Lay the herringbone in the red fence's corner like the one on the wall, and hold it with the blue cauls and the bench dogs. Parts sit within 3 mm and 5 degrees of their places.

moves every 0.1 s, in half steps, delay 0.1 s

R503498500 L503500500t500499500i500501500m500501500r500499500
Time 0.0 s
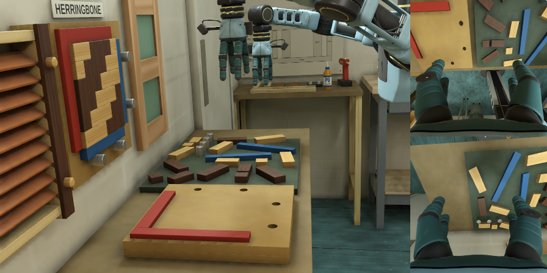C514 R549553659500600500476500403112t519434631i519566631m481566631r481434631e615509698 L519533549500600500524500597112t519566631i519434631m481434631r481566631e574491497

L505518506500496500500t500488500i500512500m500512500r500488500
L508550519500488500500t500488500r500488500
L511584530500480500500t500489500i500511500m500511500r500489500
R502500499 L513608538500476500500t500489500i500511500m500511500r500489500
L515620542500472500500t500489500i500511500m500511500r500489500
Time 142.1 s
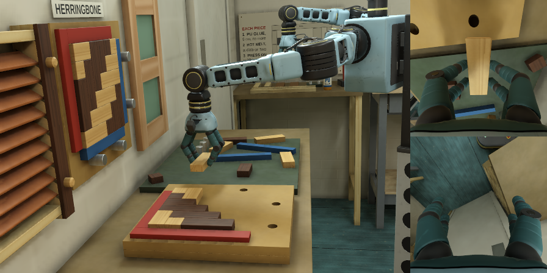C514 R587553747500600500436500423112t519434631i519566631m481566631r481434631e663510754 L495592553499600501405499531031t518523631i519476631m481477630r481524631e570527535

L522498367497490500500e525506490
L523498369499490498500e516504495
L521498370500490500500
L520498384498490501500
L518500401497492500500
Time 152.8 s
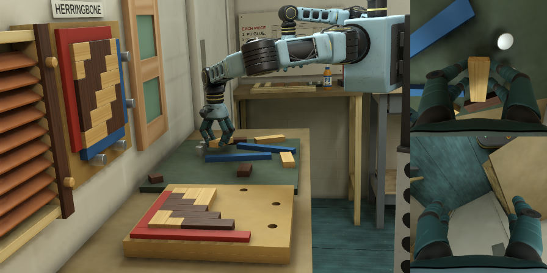C514 R587553747500600500436500423112t519434631i519566631m481566631r481434631e663510754 L505598634500600500415500553031t518524631i519477631m481476631r481524631e539526566

L472472389
L469492376499496498500
L467500373
L467500373500496500500
L465498374
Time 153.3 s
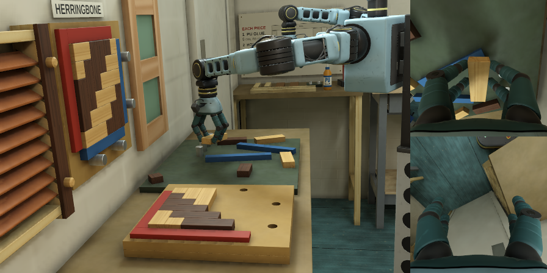C514 R587553747500600500436500423112t519434631i519566631m481566631r481434631e663510754 L499592611500600500414500551031t518524630i519477631m481476631r481523631e548525553

L467498373
L467498373498496501500
L468500374
L468498374498496501500e523506481
L468498374e517506489
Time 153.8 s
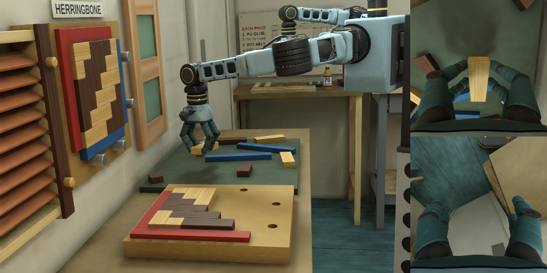C514 R587553747500600500436500423112t519434631i519566631m481566631r481434631e663510754 L491592584500600501413499549031t518524630i519477631m481476631r481523631e556525544

L468498374498496501500e511504494
L467498375e503500500
L468498377498496501500e495502507
L471498390
L477498408
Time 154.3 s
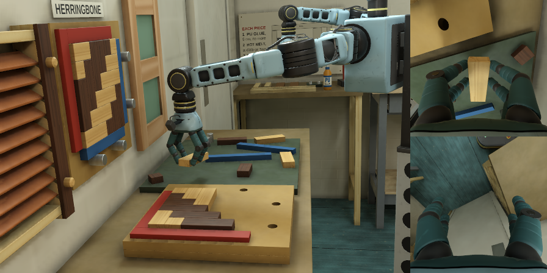C514 R587553747500600500436500423112t519434631i519566631m481566631r481434631e663510754 L484592557500600501412500547031t518524630i519477631m481476631r481523631e559526542

L486498442
hold
hold
L501496502
hold
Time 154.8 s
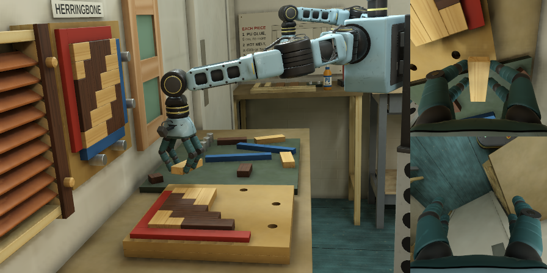C514 R587553747500600500436500423112t519434631i519566631m481566631r481434631e663510754 L481592545500600501412500547031t518524630i519477631m481476631r481523631e557526543

hold
B499501505
B495502518
B489504536
B483506552
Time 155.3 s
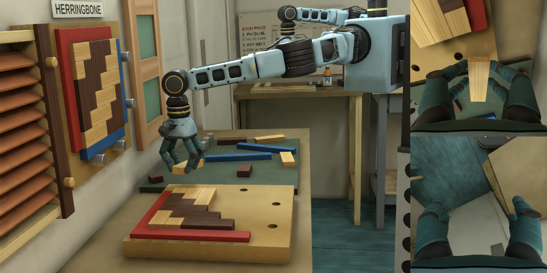C514 R585554746500600500438500422112t519434631i519566631m481566631r481434631e661510753 L482592542500600500411500545031t518524630i519477631m481476631r481523631e559526541

B480508561
B479508564
B481507559
B485506547
B491504530
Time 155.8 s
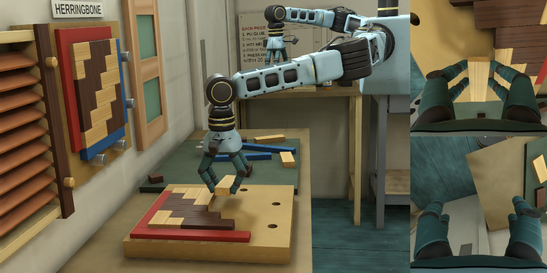C514 R569553720500600500456501410112t519434631i519566631m481566631r481434631e641510744 L511592498499600501403499525031t518524630i519477631m481476631r481523631e585526515

hold
hold
hold
hold
hold
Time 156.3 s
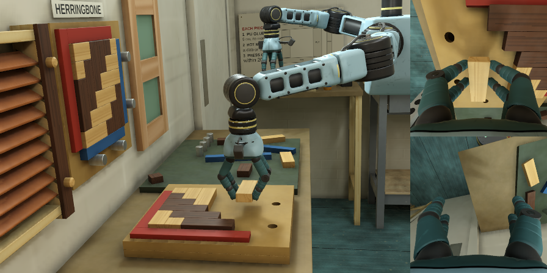C514 R565554714500600500460500408112t519434631i519566631m481566631r481434631e636510741 L518592491500600500402500520031t518524630i519477631m481476631r481523631e592526510

hold
hold
hold
L479496509
L459496513
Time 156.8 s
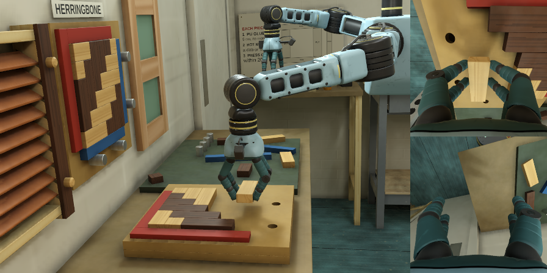C514 R565553714500600500460500408112t519434631i519566631m481566631r481434631e636510741 L519592490500600500402500520031t518524630i519477631m481476631r481523631e592526510

L443496515
L444496514499498498500
L460496511
hold
L497496503498500501500
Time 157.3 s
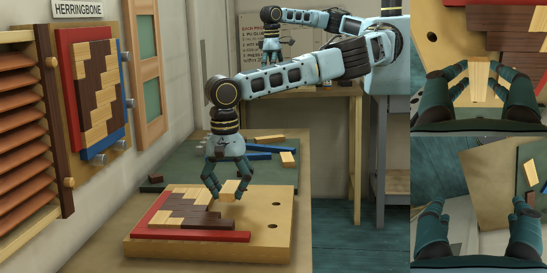C514 R565553714500600500460500408112t519434631i519566631m481566631r481434631e636510741 L508592492501600500402501520031t518524630i519477631m481476631r481523631e581526516

hold
hold
hold
L502522499500498500500
L497546497501496502500
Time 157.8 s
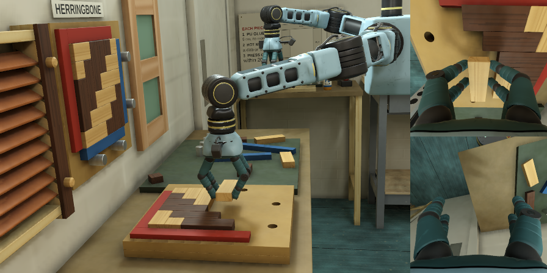C514 R565553714500600500460500408112t519434631i519566631m481566631r481434631e636510741 L508591492500600500402500520031t518524630i519477631m481476631r481523631e580526517

L499558496
L500550497
L503530500498498501500
L504514502
hold
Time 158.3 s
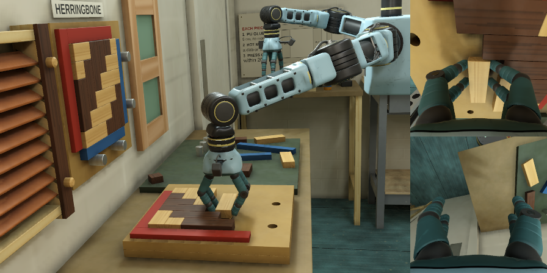C514 R565553714500600500460500408112t519434631i519566631m481566631r481434631e636510741 L507601492500600501402500518031t518524630i519477631m481476631r481523630e577528519

hold
hold
hold
L503498500500500500500
hold
hold
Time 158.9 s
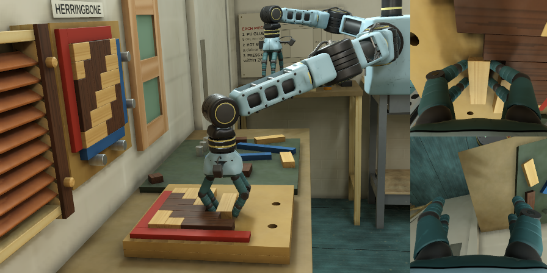C514 R565553714500600500460500408112t519434631i519566631m481566631r481434631e636510741 L507602492500600500401500517031t518524630i519477631m481476631r481523630e577528519

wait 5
Lt500495499i500508498m500508498r500492499
L501500502t500499500i500502500m500502500r500498500
L501500502498500501500t500501500i500499500m500499500r500501500
L503500503498500504500t500503500i500497500m500497500r500503500
L506496508503500516500t500503500i500497500m500497500r500503500
L511488514507502531500
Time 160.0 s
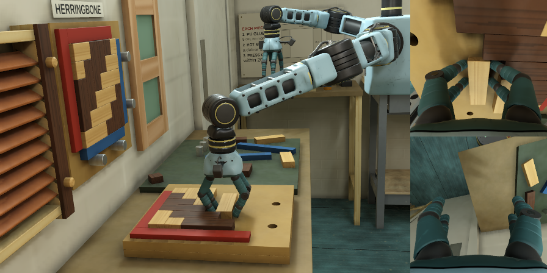C514 R565553714500600500460500408112t519434631i519566631m481566631r481434631e636510741 L507602492499600500402499517036t518526631i519474631m481474631r481526631e577528519

L516482520508502542500i500497500m500498500r500502500
L518480522511500545500t500501500
L509484518508500532500t500501500r500502500
L498490510505500519500m500499500
L480496503
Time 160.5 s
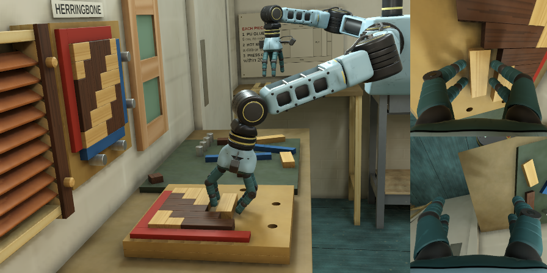C514 R566553714500600500460500408112t519434631i519566631m481566631r481434631e636510741 L508599495473596505405473517041t518528631i519471631m481472631r481528631e595526509

L469500499
L466498499
L471498503
L481496505
hold
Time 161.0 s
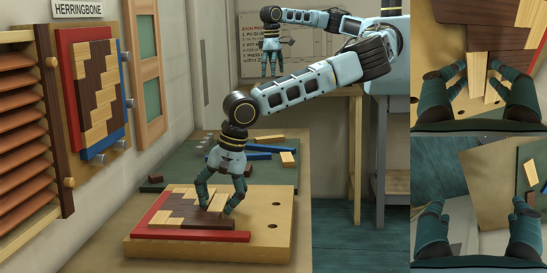C514 R565553714500600500460500408112t519434631i519566631m481566631r481434631e636510741 L502599495472596506406471517041t518528631i519471631m481471631r481529631e590526511

hold
hold
hold
L507498499t500503500i500499499m500499500r500502500
L514492502500500500500
L519470518499502498500
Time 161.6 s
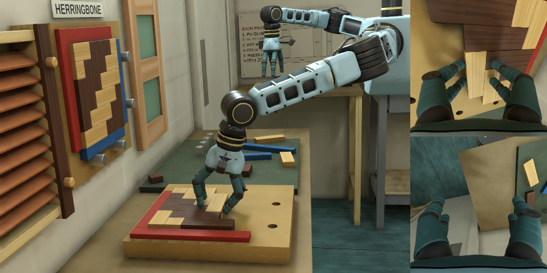C514 R565553714500600500460500408112t519434631i519566631m481566631r481434631e636510741 L501599496471596506406471517044t518530631i519470631m481469631r481529631e589526511

L523448541499506498500
L529452577496514498500
L535470608493520495500
L541490628492526493500
L543498637492528493500e516500495
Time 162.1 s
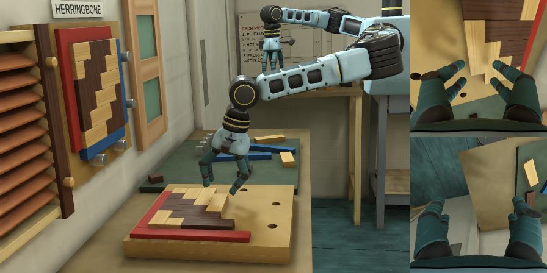C514 R565553714500600500460500408112t519434631i519566631m481566631r481434631e636510741 L507592509473596505407473525046t518531631i519469630m481469631r481530631e596525508

L545500639492528493500e507502499
L545500639492528493500e496504501
L545500639495530494500e484500505
L545502639495530494500e475500510
L545502639495530494500e466500515
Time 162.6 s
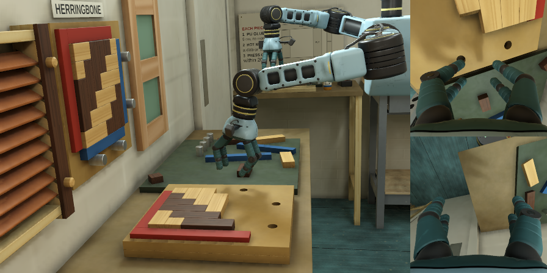C514 R565553714500600500460500408112t519434631i519566631m481566631r481434631e636510741 L515592538478597504414479546046t518531631i519469630m481469631r481530631e598525507

L545504639494530492500e454504519
L545502639494530492500
L546502637494530492500
L546500637495528494500
L545502636497528493500
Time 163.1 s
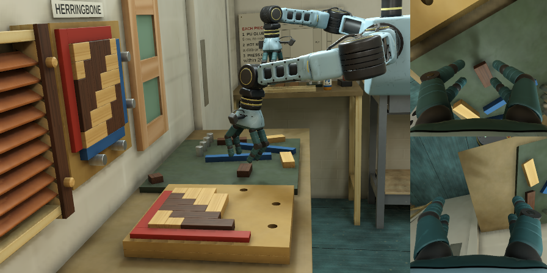C514 R565553714500600500460500408112t519434631i519566631m481566631r481434631e636510741 L524593567483599503425486564046t518531631i519469630m481469631r481530631e589526511

L543502637497530493500e414504559
L542502635497530493500e413498567
L543500637495530494500e413502580
L544500634495528494500e416502588
L545500636498528494500e421504599
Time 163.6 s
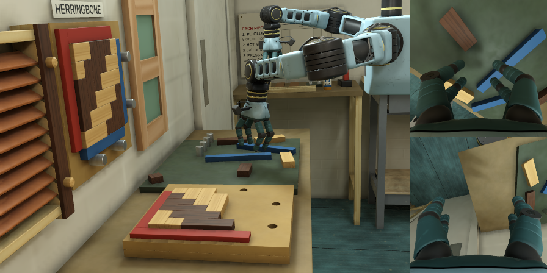C514 R565553714500600500460500408112t519434631i519566631m481566631r481434631e636510741 L533593596489599501440492579046t518531631i519469630m481469631r481530631e571526524

L544500634498528494500
L542500635499530493500
L542500635499530493500
L545502636499530493500
L545502636498530494500
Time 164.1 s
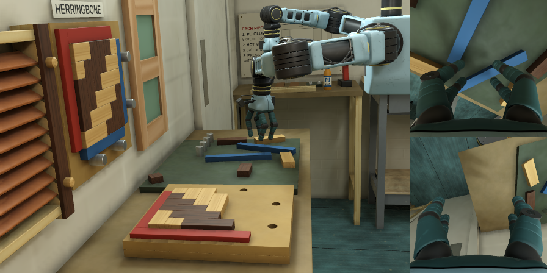C514 R565553714500600500460500408112t519434631i519566631m481566631r481434631e636510741 L542594625494600501458497591046t518531631i519469630m481469631r481530631e556528547

L544502634498528494500
L541500631501528494500
L538500618501526494500
L532500600502522496500
L520500563
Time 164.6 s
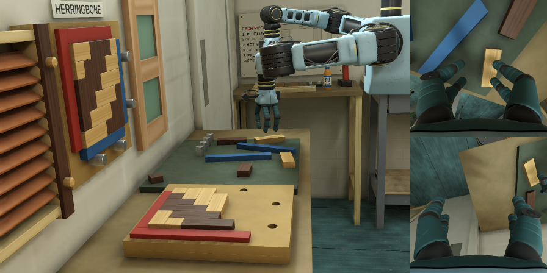C514 R565553714500600500460500408112t519434631i519566631m481566631r481434631e636510741 L551594653499600499477501597046t518531631i519469630m481469631r481530631e551530575

L511500530502506499500
R502498496
hold
hold
hold
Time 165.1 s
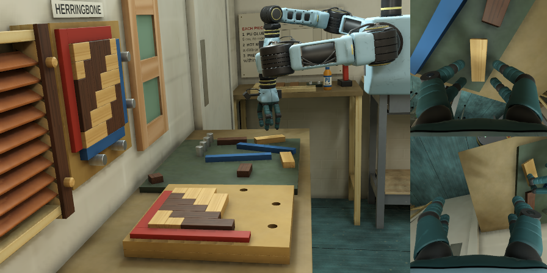C514 R565553714500600500460500408112t519434631i519566631m481566631r481434631e636510741 L553594659500600499481501598046t518531631i519469630m481469631r481530631e552531583

hold
hold
L499500496
hold
hold
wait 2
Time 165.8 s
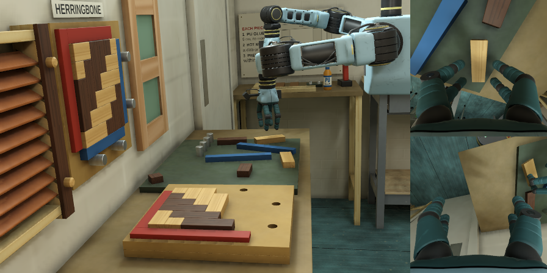C514 R565553714500600500460500408112t519434631i519566631m481566631r481434631e636510741 L552595659500600500481500598046t518531631i519469630m481469631r481530631e552531583

L502526499503502500500e501506504
L502552496
L502568496
L502562496
L502540499
L502518499
